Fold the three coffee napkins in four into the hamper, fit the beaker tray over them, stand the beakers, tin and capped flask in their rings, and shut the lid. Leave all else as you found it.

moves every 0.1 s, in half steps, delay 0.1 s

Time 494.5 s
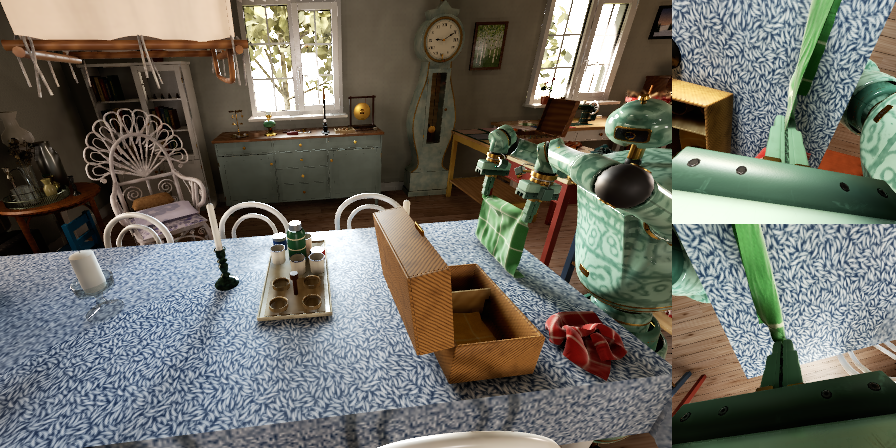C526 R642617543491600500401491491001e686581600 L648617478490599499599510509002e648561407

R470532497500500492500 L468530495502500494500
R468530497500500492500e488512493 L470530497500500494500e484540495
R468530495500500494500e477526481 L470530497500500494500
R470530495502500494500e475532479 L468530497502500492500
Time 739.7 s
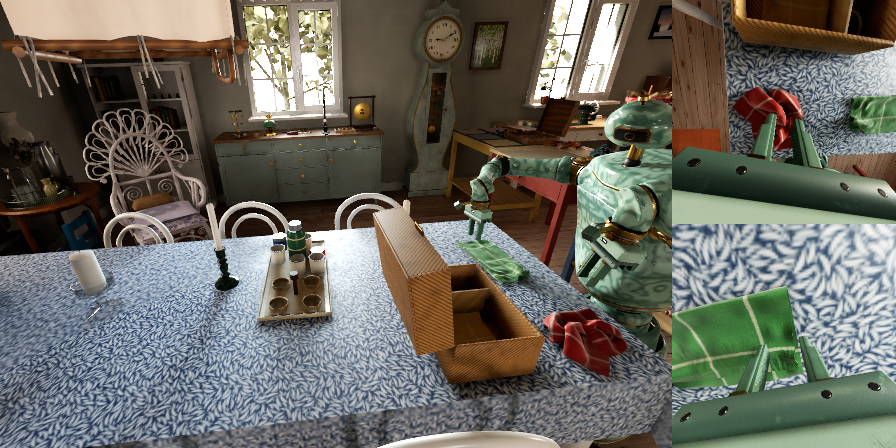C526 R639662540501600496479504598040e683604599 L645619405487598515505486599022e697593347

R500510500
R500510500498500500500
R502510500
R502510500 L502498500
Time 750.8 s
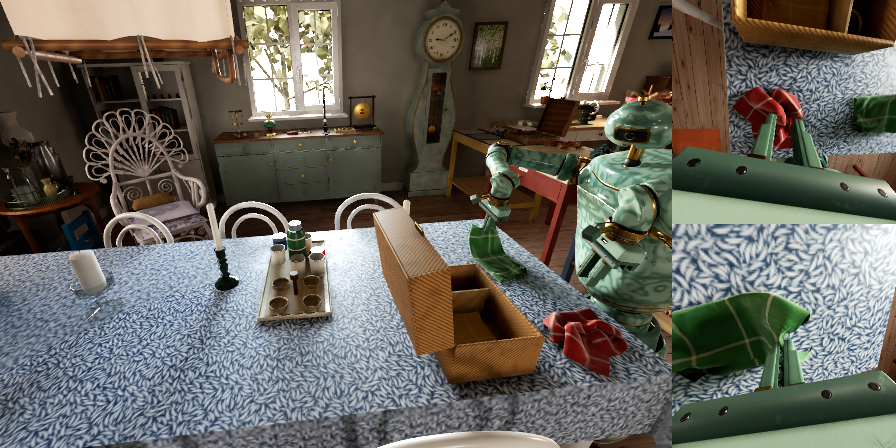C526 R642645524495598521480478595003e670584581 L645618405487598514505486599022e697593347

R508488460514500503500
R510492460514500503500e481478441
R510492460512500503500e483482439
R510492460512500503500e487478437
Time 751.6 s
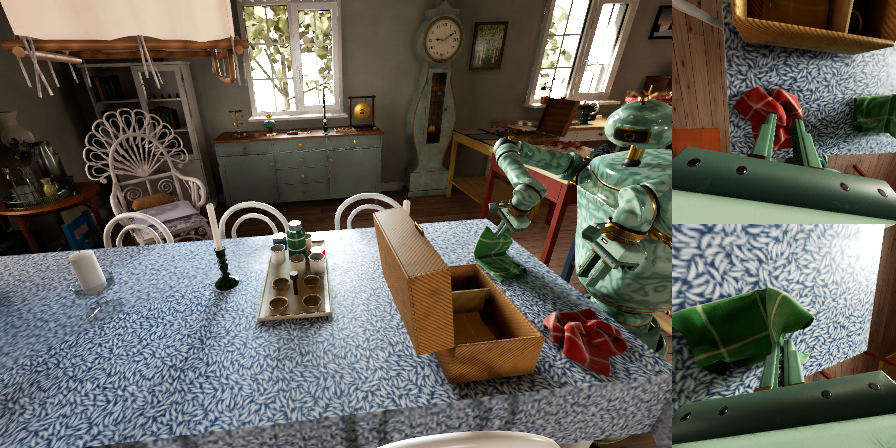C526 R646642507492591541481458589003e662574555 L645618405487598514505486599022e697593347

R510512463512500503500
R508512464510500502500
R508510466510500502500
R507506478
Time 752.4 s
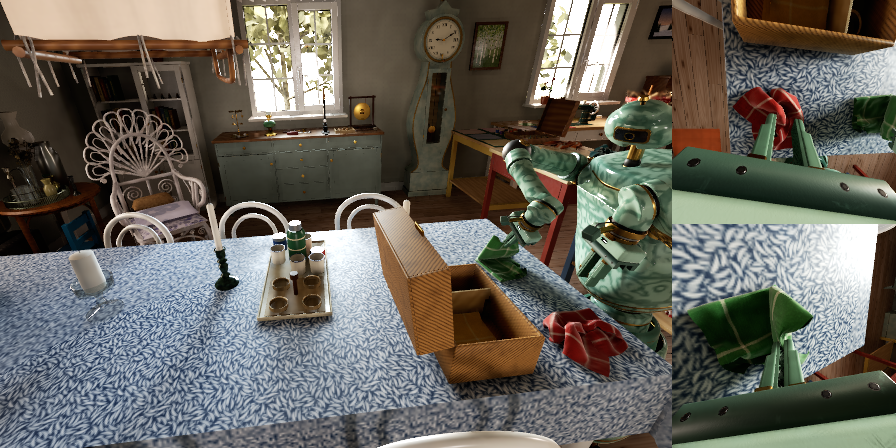C526 R648646497489586550482449584003e662573536 L645618405487598515505486599022e697593347

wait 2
R504508490504500500500
R505518480508500502500
R507522476508500502500
R507520476506500502500
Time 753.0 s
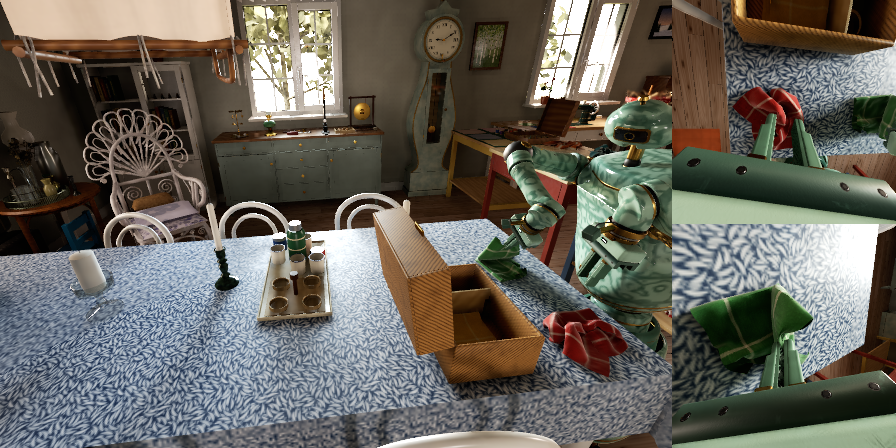C526 R648648495489584553482446582003e662574532 L645618405487598514505486599022e697593347

R507520476506500504500
R505522476508500504500e504522462
R505526478506500502500e502528466
R505528480504500502500e501534472
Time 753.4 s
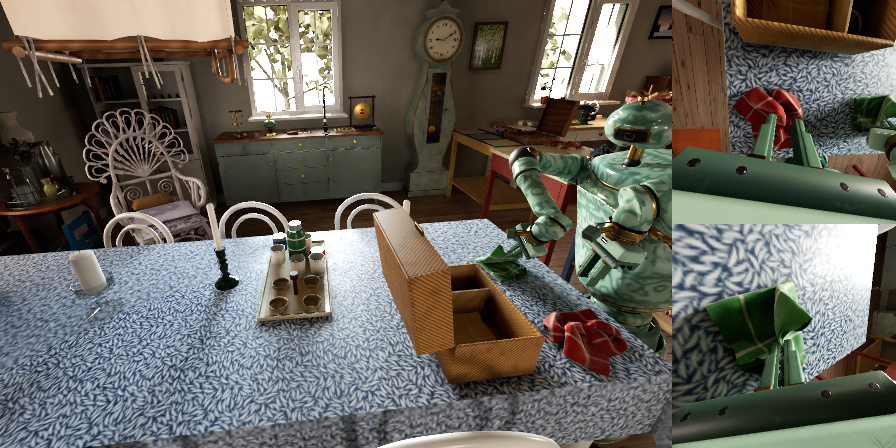C526 R650653489488581558483441579003e663579521 L645618405487598514505486599022e697593347

R507530480504500502500e499544478
R507530480504500502500e499550480
R505534482e497556488
R503534486e498560496
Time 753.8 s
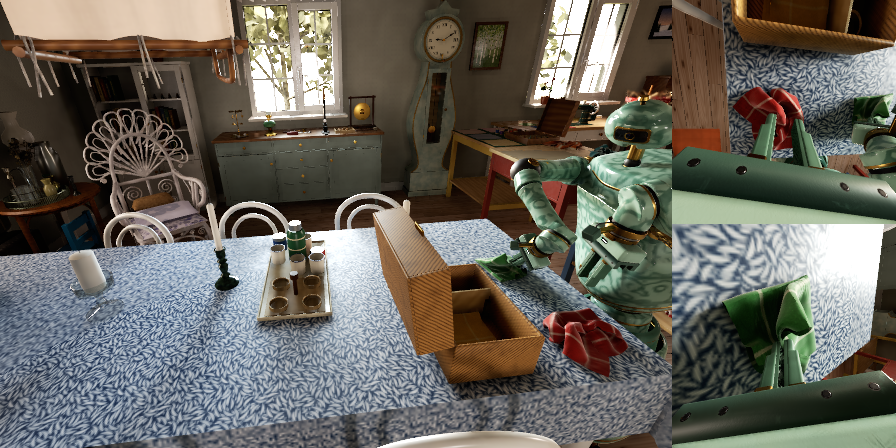C526 R651659485488579560484439577003e663586518 L645618405487598514505486599022e697593347

R502522492e498542500
hold
hold
hold
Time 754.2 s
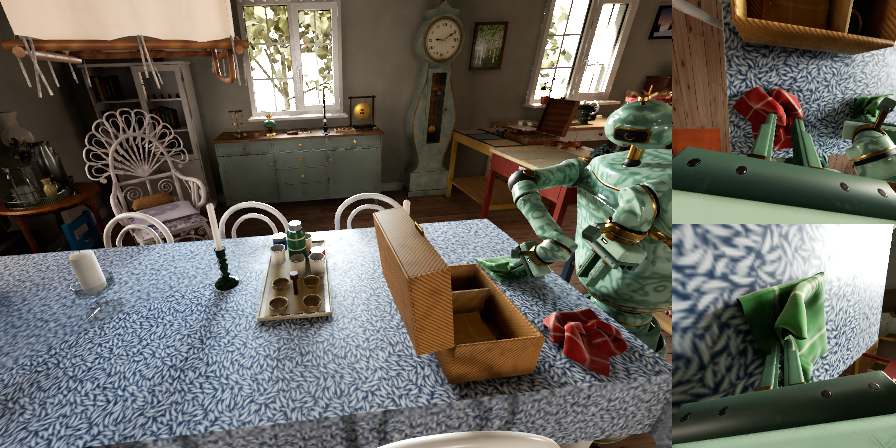C526 R651664483487579560484438577003e663595517 L645619405487598515505486599022e697593347

R502498502500500500513
hold
hold
hold
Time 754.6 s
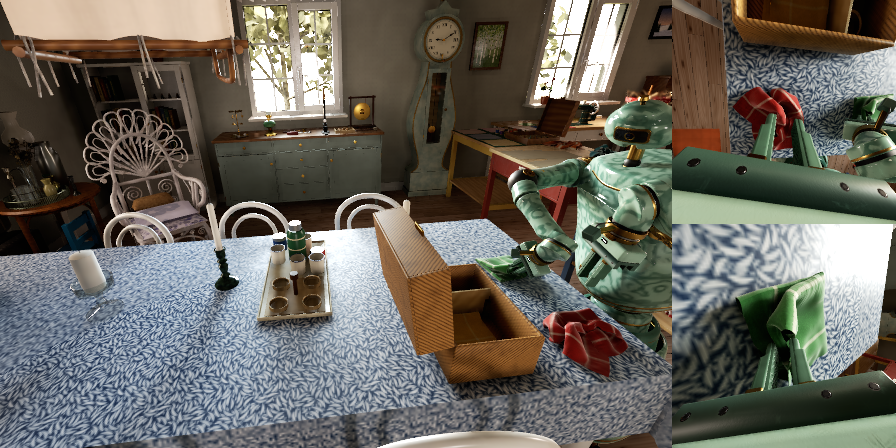C526 R651664483487579560484439577016e662595517 L645618405487598515505486599022e697593347

hold
hold
R502500498
R510498492496498498500
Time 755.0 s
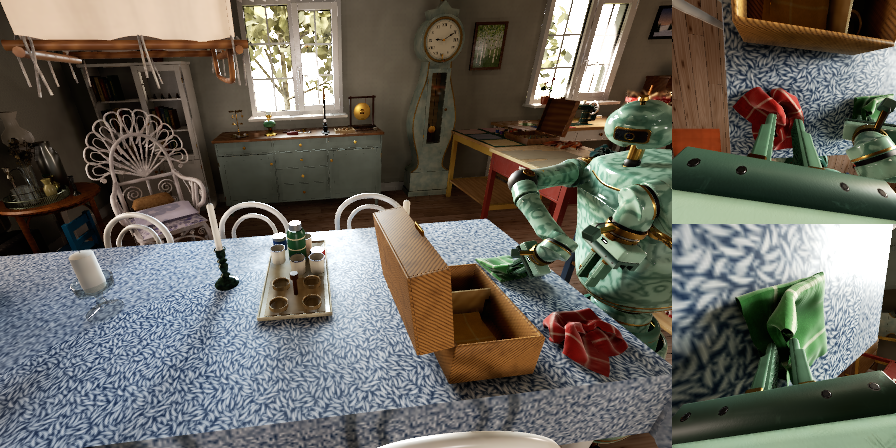C526 R651664483487579560484438577016e662595517 L645618405487598515505486599022e697593347

R517498485492498496500
R521498483488500497500
R523500481488500499500
R521500479486500499500
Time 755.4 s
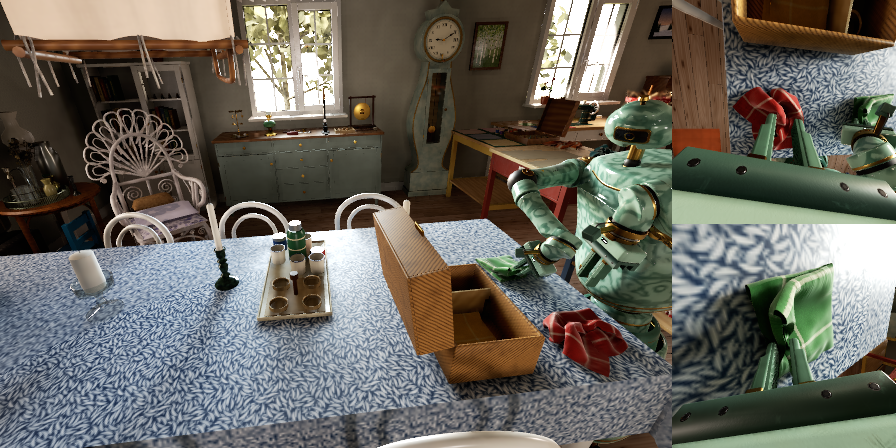C526 R654664480489583555482444581016e662595518 L645618405487598515505486599022e697593347

R521500475484500497500
R521500473482500495500
R521500475480500495500
R513490481480500495500e493516526
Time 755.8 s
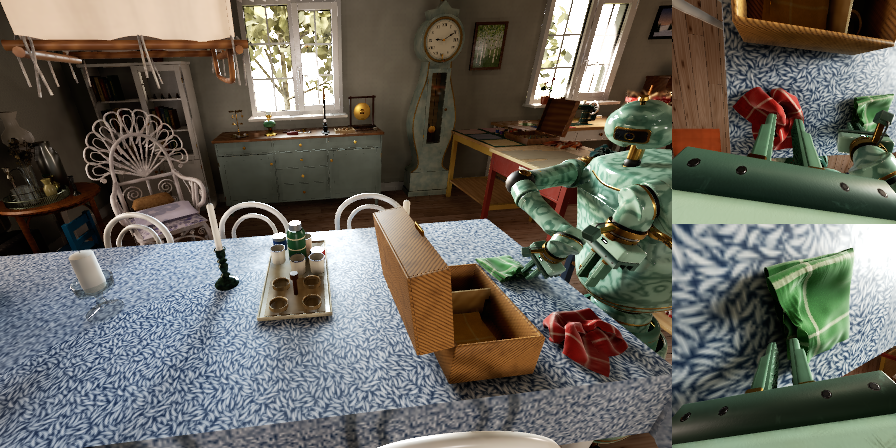C526 R659664474490589544481455587016e662596519 L645618405487598515505486599022e697593347

R506480490478500495500
R504476494478500495500
R502474494478500495500
R496474500482500495500
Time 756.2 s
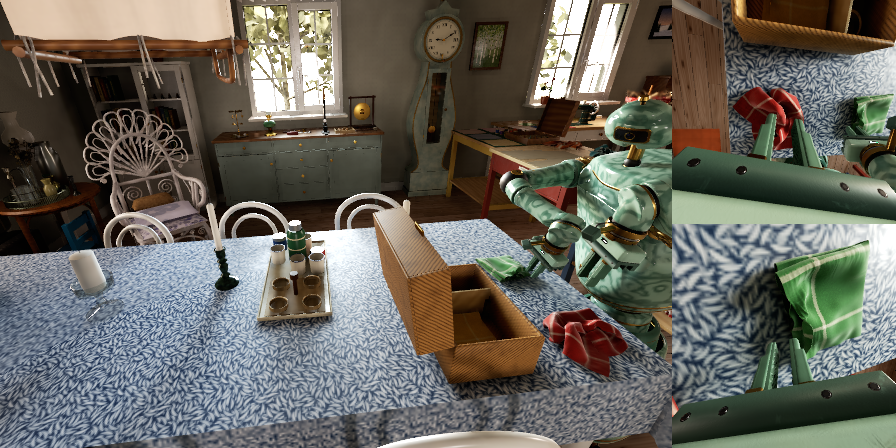C526 R660660472494595529480470593016e660598526 L645618405487598515505486599022e697593347

R488474509486500497500
R486472511486500497500
R486472511486500497500
R486472511488500497500
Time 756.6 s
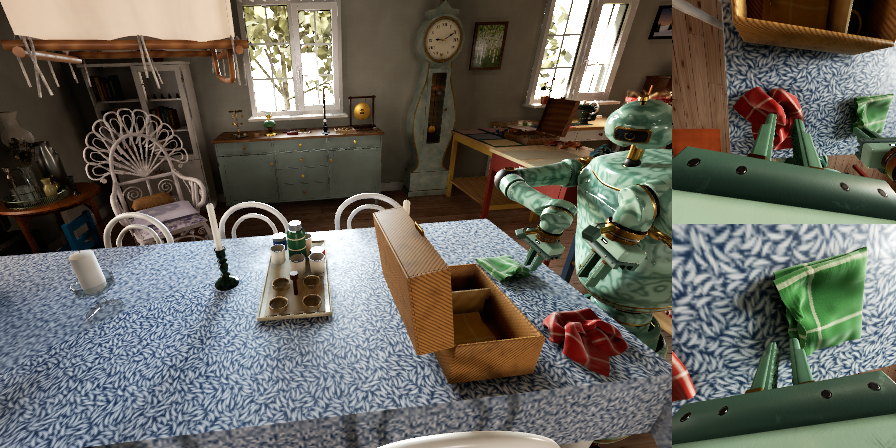C526 R658654473496598517479482596016e659598535 L645618405487598515505486599022e697593347

R486472511488500497500e498506534
R486472511486500497500
R487472513486500497500
R487472513488500497500
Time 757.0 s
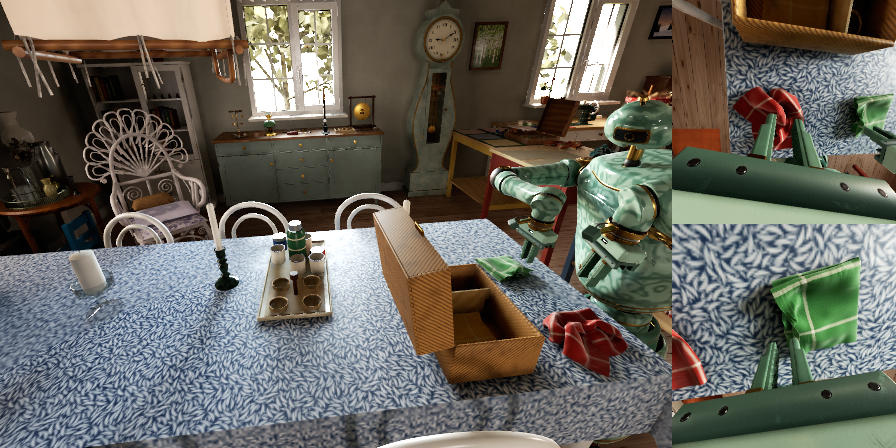C526 R654648476498600507478493597016e658599543 L645619405487598515505486599022e697593347

R486474511488500497500
R492484506
R498494502
hold
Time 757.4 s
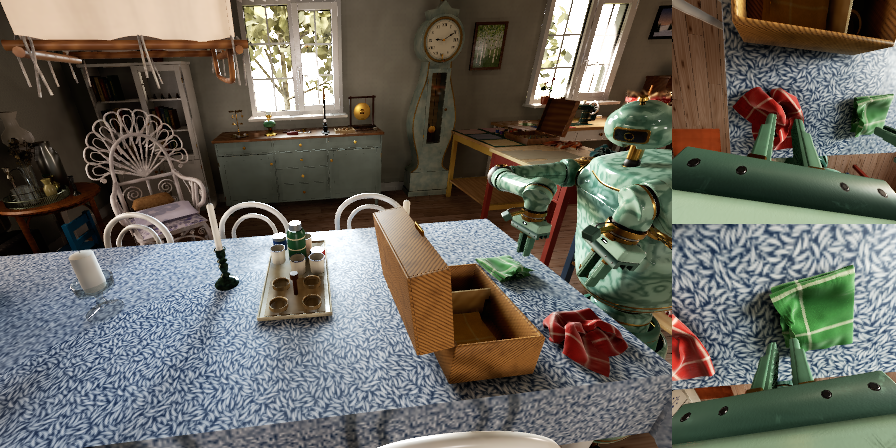C526 R652644478500600500478500598016e659599548 L645618405487598515505486599022e697593347

hold
R499492526498488504515 L503504526498498498522
R496484550494474508500e509514556 L504510552496494496500
R495482562494468508500e511520568 L505512566496494496500
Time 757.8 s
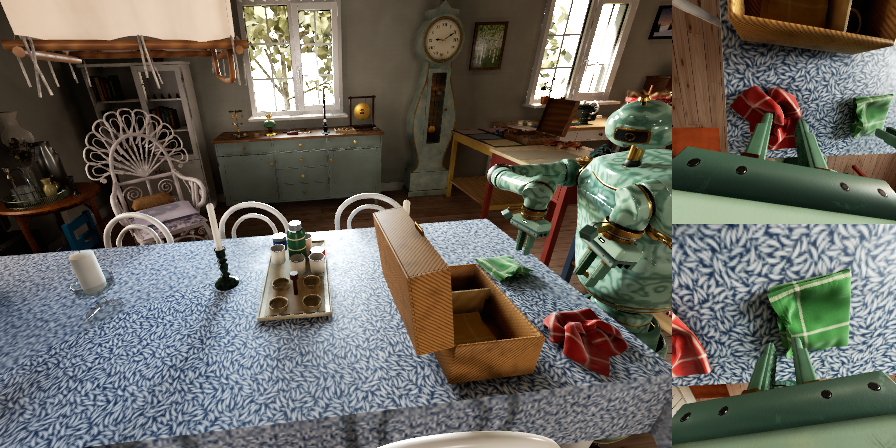C526 R652643481498600499472500596031e659599550 L646619408488598513504487599043e696592348

R497484562494468506500 L505512566496494496500
R497484560496468506500 L505514562496494496500
R497482560496468508500 L505512562496494496500
R497482560496470508500 L505512564498496496500
